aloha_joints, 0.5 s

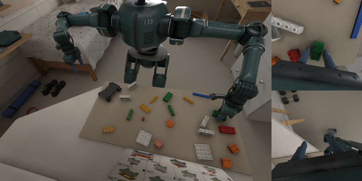R joints 124 94 -119 134 -88 95 122, 292 -360 130, 0 0 -100, -99 -14 0, 70. L joints 103 94 -118 104 -94 76 -93, 336 508 30, 0 0 -100, -98 22 0, 44. Torso joints 307. Base. Camera 744 225 653, -56 -25 -79, -32 95 -7
[1.804, 1.646, -2.059, 1.808, -1.648, 1.328, -1.615, 0.40, 2.156, 1.638, -2.073, 2.339, -1.544, 1.658, 2.138, 0.64, 0.307, 0.000, 0.000, 0.000]

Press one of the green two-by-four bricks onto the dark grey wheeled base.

[1.799, 1.644, -2.062, 1.807, -1.650, 1.319, -1.614, 0.03, 2.156, 1.638, -2.073, 2.339, -1.544, 1.658, 2.138, 0.64, 0.307, 0.000, 0.000, 0.000]
